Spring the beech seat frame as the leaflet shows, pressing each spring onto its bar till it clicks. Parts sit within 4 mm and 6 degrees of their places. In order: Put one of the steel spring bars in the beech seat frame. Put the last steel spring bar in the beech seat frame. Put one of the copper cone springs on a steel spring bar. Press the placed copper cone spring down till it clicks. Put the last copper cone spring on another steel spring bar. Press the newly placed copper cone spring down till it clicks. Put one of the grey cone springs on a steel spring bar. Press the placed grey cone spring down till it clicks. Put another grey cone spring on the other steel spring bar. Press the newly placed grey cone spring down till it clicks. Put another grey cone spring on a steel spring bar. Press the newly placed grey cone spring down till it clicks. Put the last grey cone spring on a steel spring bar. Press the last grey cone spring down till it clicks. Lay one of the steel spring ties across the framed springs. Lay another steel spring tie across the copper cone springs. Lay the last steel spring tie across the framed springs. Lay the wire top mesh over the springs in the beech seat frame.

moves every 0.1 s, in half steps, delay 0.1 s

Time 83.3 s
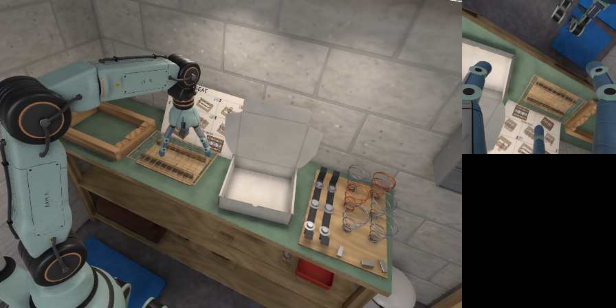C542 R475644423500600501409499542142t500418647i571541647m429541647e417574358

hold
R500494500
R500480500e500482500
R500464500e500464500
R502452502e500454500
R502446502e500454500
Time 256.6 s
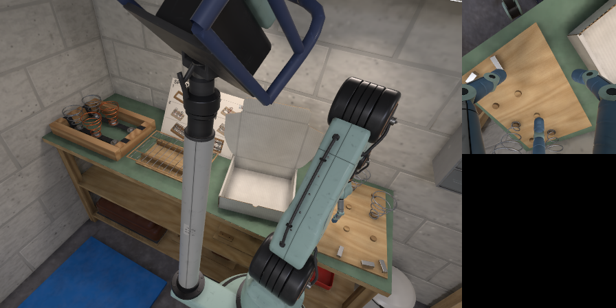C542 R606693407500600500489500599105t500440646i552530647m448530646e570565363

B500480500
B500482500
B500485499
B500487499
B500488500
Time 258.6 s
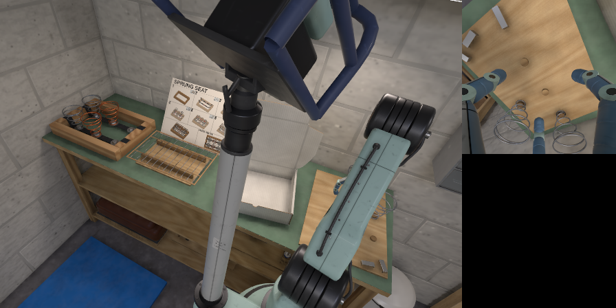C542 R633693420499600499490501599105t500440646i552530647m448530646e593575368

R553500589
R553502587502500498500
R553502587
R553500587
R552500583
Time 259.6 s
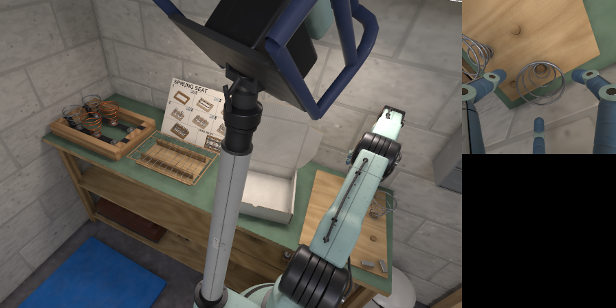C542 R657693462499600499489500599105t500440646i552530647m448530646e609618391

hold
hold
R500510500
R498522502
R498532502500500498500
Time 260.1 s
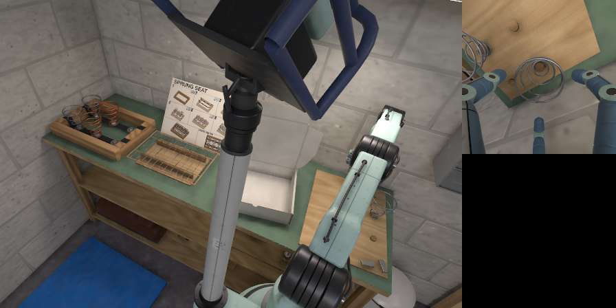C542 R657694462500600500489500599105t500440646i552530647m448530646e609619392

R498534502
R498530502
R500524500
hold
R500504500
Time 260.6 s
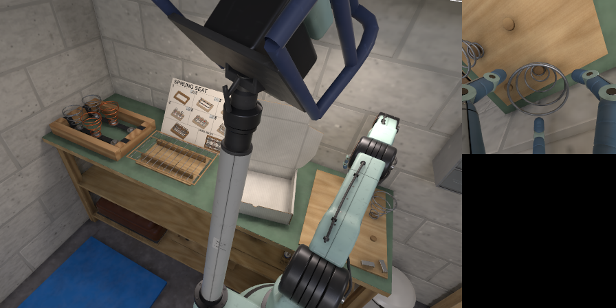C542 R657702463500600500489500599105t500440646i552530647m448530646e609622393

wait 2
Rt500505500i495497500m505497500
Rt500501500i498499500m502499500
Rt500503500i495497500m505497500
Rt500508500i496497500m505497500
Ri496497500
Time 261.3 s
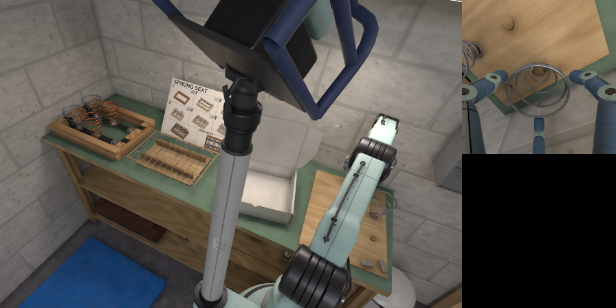C542 R657702463500600500489500599099t500442646i549529647m451529646e609622393

Rt500502500i496497500m505497500
Rt500495500i499500500m501499500
Rt500499500i495497500m505497500
hold
Rt500504500i494497500m505497500
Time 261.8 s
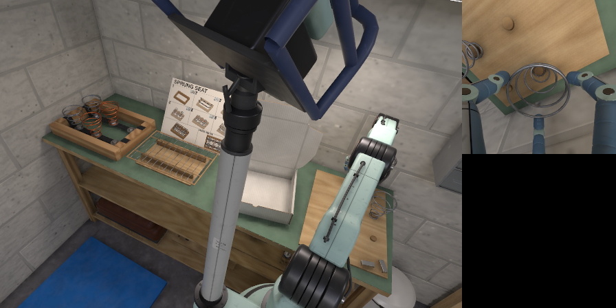C542 R657702463500600500489500599091t500444646i546526647m455526646e609622393

R500496500t500504500m505497500
R500482500
R500462500
R500438500
R496418497
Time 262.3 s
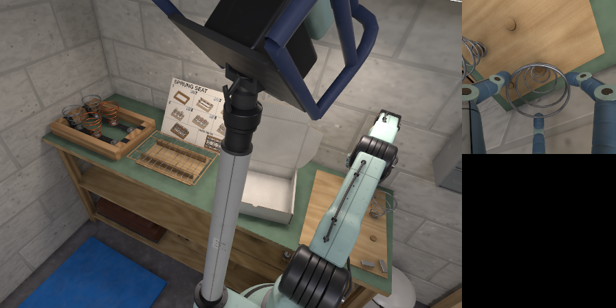C542 R657697463500600500489500599087t500446646i544525647m457525647e609620392

R477410492500498500500
R452420484500496500500
R425450476500492500500
R406480467500490502500
R398494466498490502500
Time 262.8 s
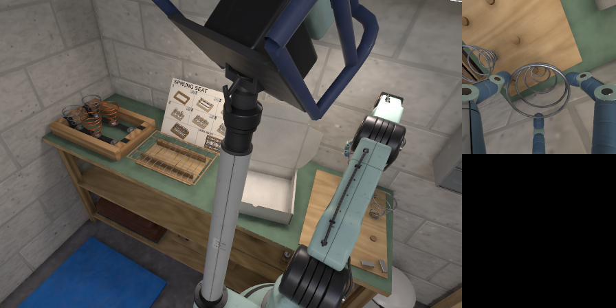C542 R644678459501600501485499599087t500446646i544525647m457525647e601600387

R398498466498488500500
R396500465500488500500
R396498463500490502500
R398498466498490502500
R398500466498488502500
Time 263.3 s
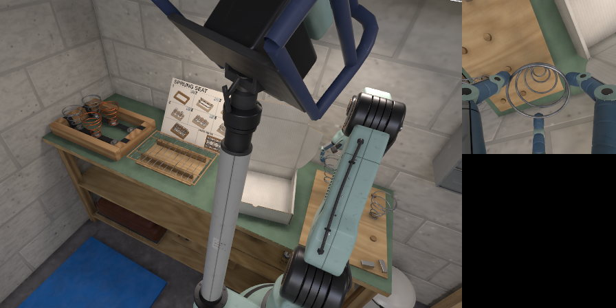C542 R616678449501600501475499597087t500446646i544525647m457525647e586580377

R400500466500488502500
R398498466500490502500
R396498467498490502500i496496500m504498500
R395500471498488502500
R397500476500488502500
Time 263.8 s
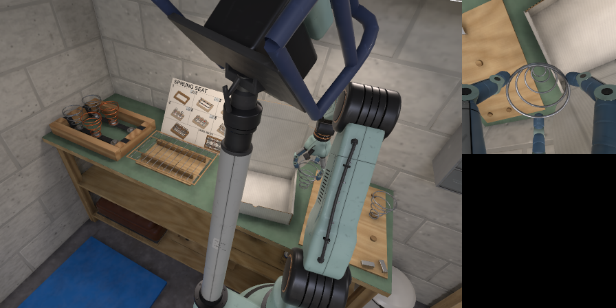C542 R588678439501600500465500594087t500446646i544525647m457525647e573569368

R396500482500488502500
R394500489500488502500
R391498497500488502500
R394500506500488502500
R395500514500488502500
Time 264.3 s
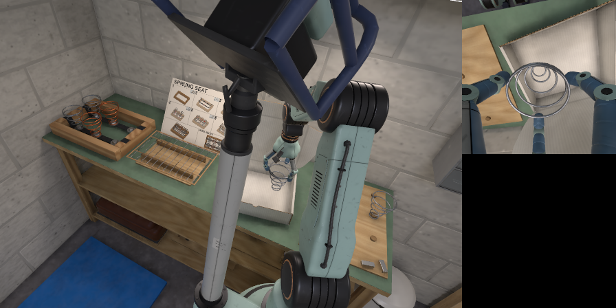C542 R559678436501600501455500589087t500446646i544524647m457525647e563566364

R393500522500488502500
R396500528500490500500i495498499
R402500533500490500500
R414500533500490502500
R435500528500492502500
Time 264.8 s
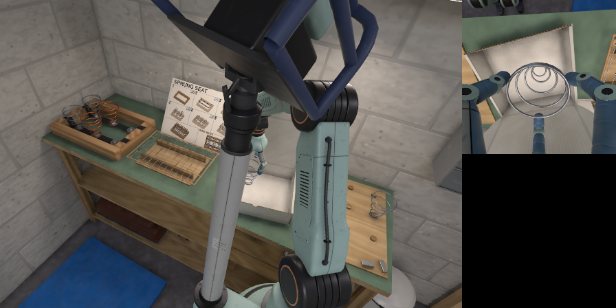C542 R531678442501600500445500584087t500446646i544525646m457525647e553570370

R456500519
R478500509
R495500503502498502500
hold
hold
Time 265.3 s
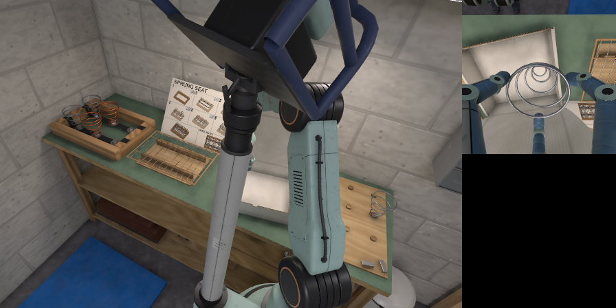C542 R523679446500600500443500582087t500446646i544525646m457525647e548573374

hold
B500501500
B500503500
B500506500
B500508500
B500511500
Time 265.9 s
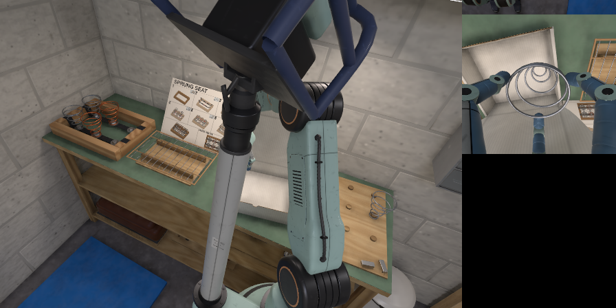C542 R522678446500600501443499582087t500446646i544525646m457525647e547573375

B500513500
B500515500
B500517500
B500519500
Ri496498500m504497499 B500522501
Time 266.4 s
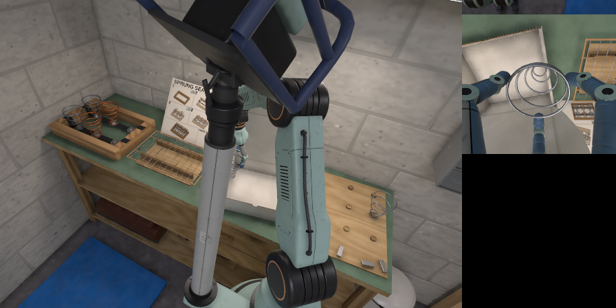C542 R515678449500600501443500582087t500446646i544525646m457525647e541573378

B500523501
B500525500
B500527500
B500529500
B500530500
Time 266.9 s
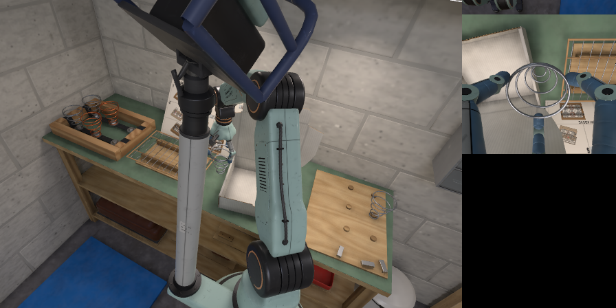C542 R503678455500600501443499582087t500446646i544525646m457524646e529573384

B500532500
B500533500
B500535501
B500535501
B500537500
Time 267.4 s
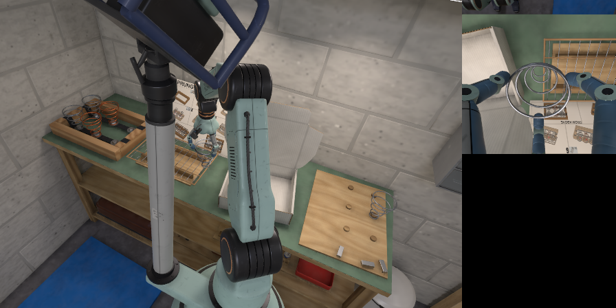C542 R487679462500600501442500582087t500446646i544525646m457524646e513573391

B500537500
B501538500
B501539501
Ri497497500 B500540501
B500540500
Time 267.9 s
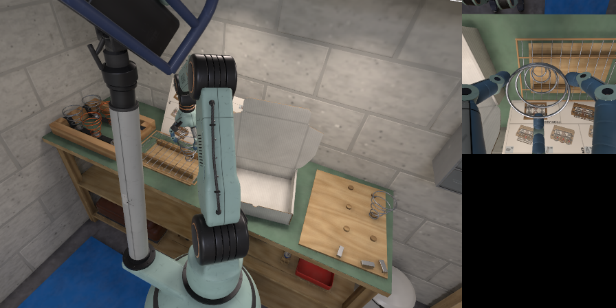C542 R468678471500600501442500582087t500446646i544525646m457524646e494573400

B500540500
B500540500
B500540500
B500539500
B500539501
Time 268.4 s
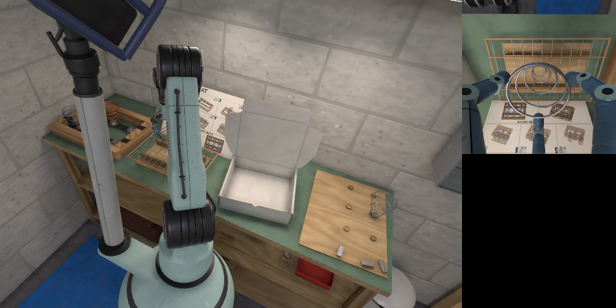C542 R446679482500600501442500582087t500446646i544525646m457524646e470573411

B500539501
B500538500
B500537500
B500536500
B500536501
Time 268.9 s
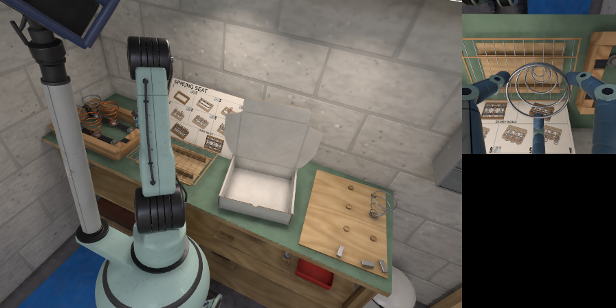C542 R429679490500600500442500582087t500446646i544525646m457524646e455573418

B500534501
B500534500
B500532500
B500530500
B500528500
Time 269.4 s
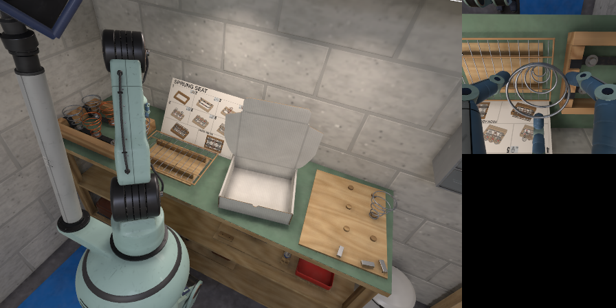C542 R412679497500600501442500581087t500446646i544525646m457524646e438573426

B500527500
B500525501
B500523501
B500521500
B500519500
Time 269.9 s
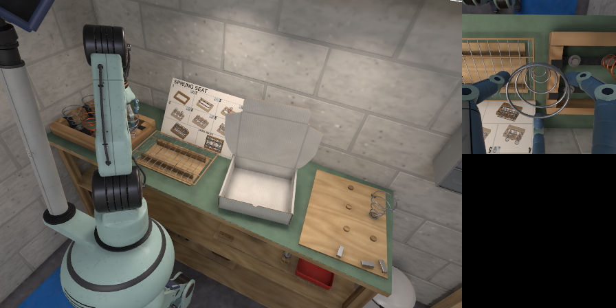C542 R398679503500600500442500581087t500446646i544525646m457524646e425573432

B500516500
B500514500
B500512500
B500510500
B500508500
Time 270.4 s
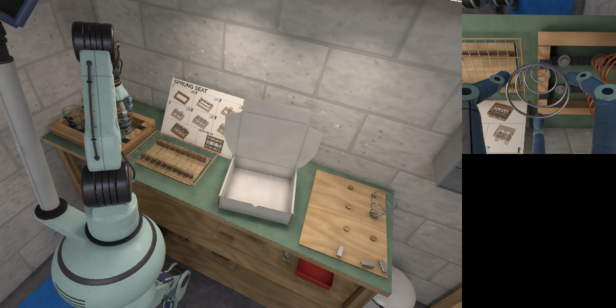C542 R391679507500600501442500581087t500446646i544525646m457524646e417573436

B500506500
hold
hold
hold
hold
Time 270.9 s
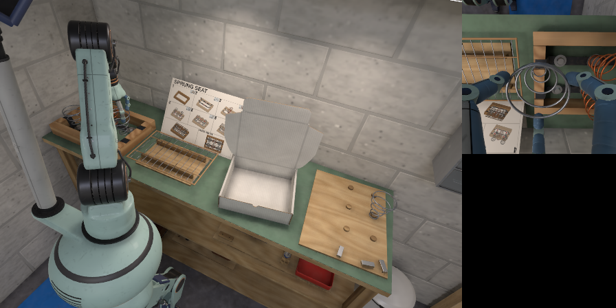C542 R388679508500600500442500581087t500446646i544525646m457524646e414573437

hold
R497506518
R496512538
R492520564
R489526585
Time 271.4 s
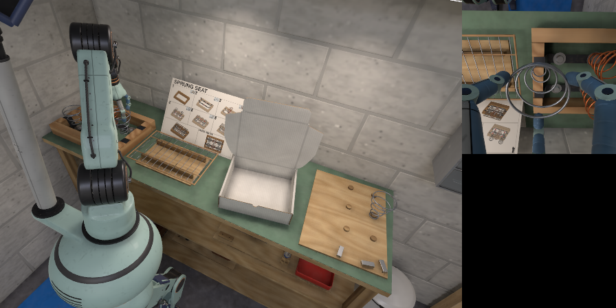C542 R388680512500600500442500581087t500446646i544525646m457524646e414575440

R489530595
R489532597500500500500
R490536592i495498500m503498500
R490542575
R495542546
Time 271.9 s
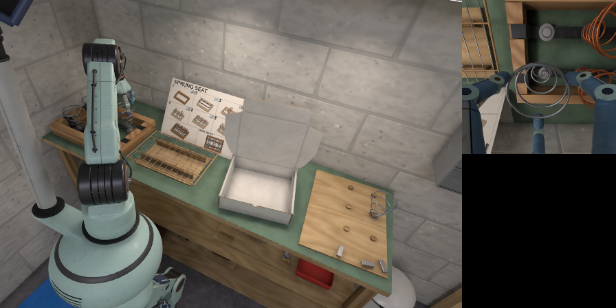C542 R385688537500600499442501581087t500446646i544525646m457524646e409597458

R497536520
R499520506
hold
hold
hold
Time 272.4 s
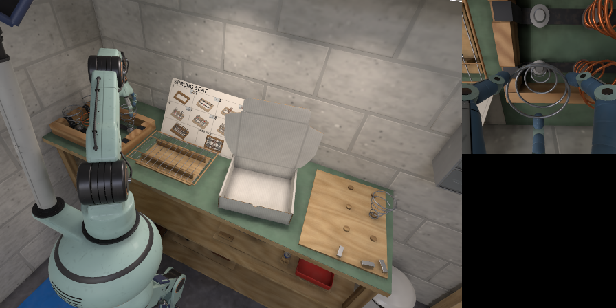C542 R384695543500600500442500581087t500446646i544525646m457524646e407607463

R496506499
R496510499500500498500
R498512500
R498510500
R500510500
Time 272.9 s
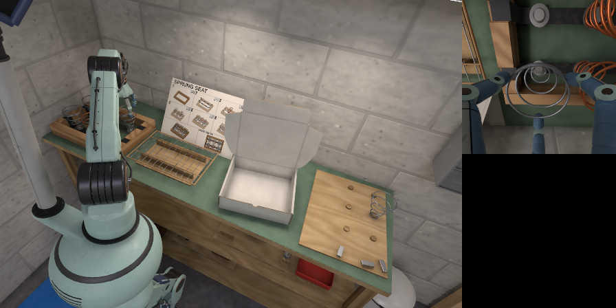C542 R383697543501600500442500581087t500446646i544525646m457524646e407608464

R500510500
hold
hold
hold
R500502500
R500506500t500503500i497498500m503499500
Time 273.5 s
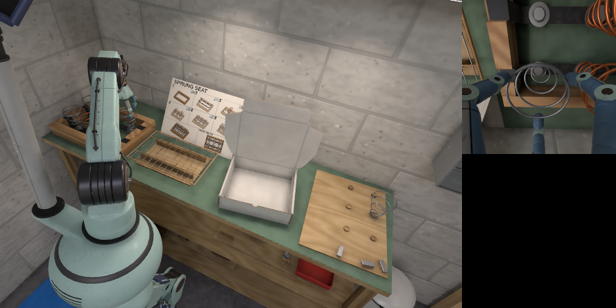C542 R383699543501600500442500581087t500446646i544525646m457524646e406609464

Rt500501500i499499500m501500500
R502502498t500499500i501501500m499501500
R502500498500500502500t500496500i503502500m497502500
R502498498t500495500i505503500m495502500
R500490498t500495500i506504500m493504500
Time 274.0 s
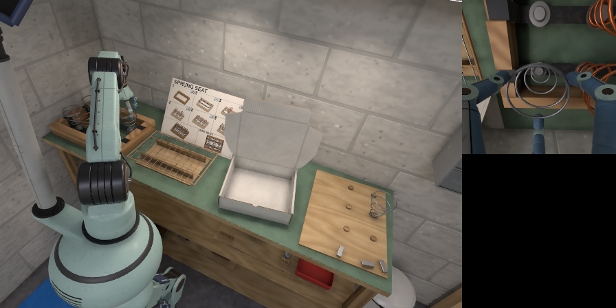C542 R384700543500600500442500581090t500444646i545526646m455525646e407609464

R500480498t500503500i501500500m499501500
R500474500t500505500
R500476500
R500486500
hold
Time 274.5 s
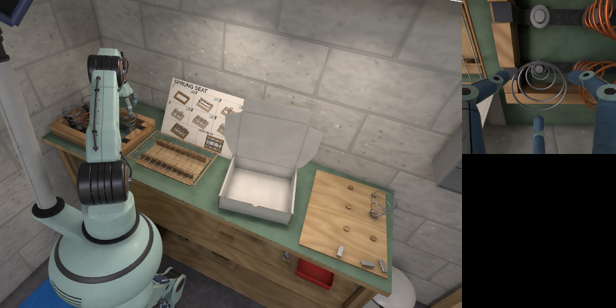C542 R384695542500600500442500581094t500445646i548527647m452527646e407606463

Ri499500500
Rt500509500i495498500m505498500
hold
Rt500504500i496497500m505498500
Rt500502500i496497500m504497500
Rt500503500i496498500m504497500
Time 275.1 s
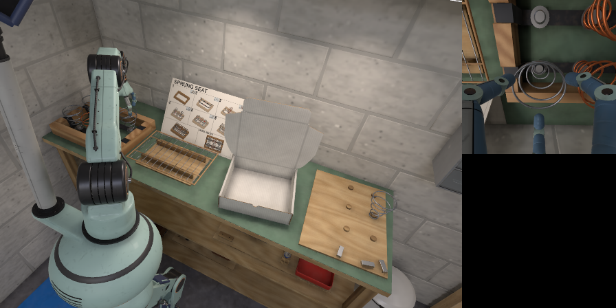C542 R384695542500600500442500581082t500453646i543525647m457525646e407606463

Rt500504500i496498500m504497500
Rt500502500m502499500
Rt500499500i499500500
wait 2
R500508500
R500518500i501500500
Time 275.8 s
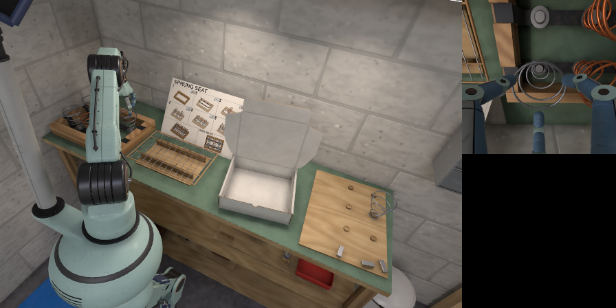C542 R384695542500600500442500581075t500454646i539523647m461523646e407606463

R500520500
R500518500
R500522500
R500528500m499500501
hold
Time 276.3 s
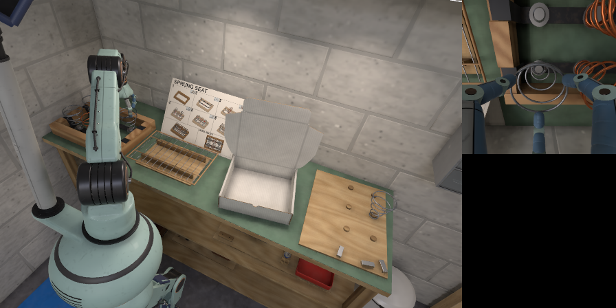C542 R384697543500600501442499581076t500454646i540523646m461523646e407607464

hold
R500524498
Ri499501502m501500502
R500520498
R500506500
R503492496t500494501i505504502m495503502
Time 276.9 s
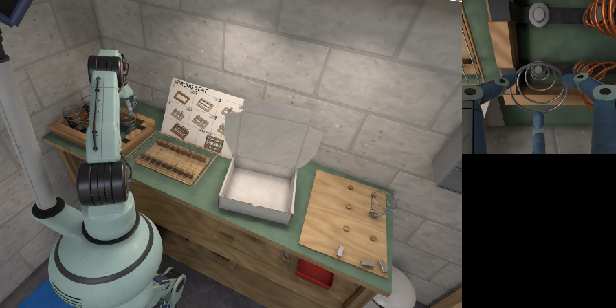C542 R384697543499600501442499581077t500454646i540523646m460523646e407607464

R519480485t500483500i515509500m486508500
R537472471t500486500m486508499
R558478452i509505499m491505499
R574492439i502501499m498501499
R579498434
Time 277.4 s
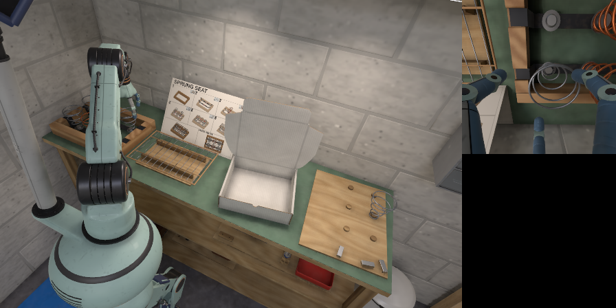C542 R391693536500600500442500581106t500440647i553531647m447531647e412597459

R582500432
R579498434
R579498434498500500500
R579500434
R581500434
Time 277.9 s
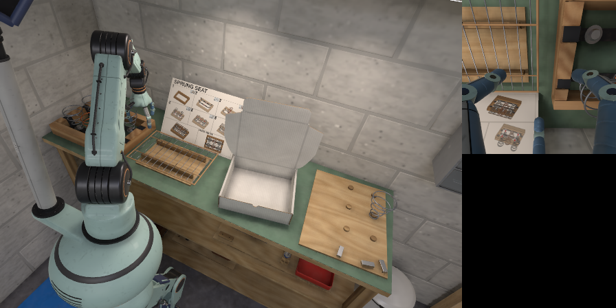C542 R414693518500600501442499581105t500439647i552531647m448530647e424581447

R581498434
R579498434
R579500434
R579500434
R582500432498500500500
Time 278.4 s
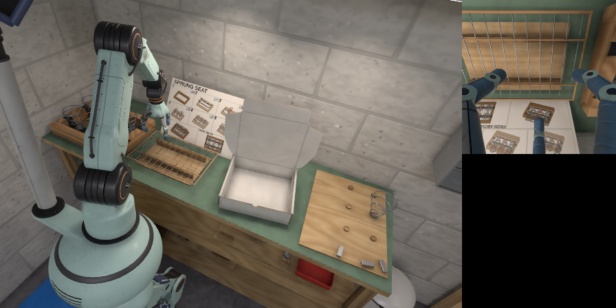C542 R436693501500600501442499581105t500439647i552531647m448530647e433572436

R581500434
R581500434
R583500436
R583500436
R585498438
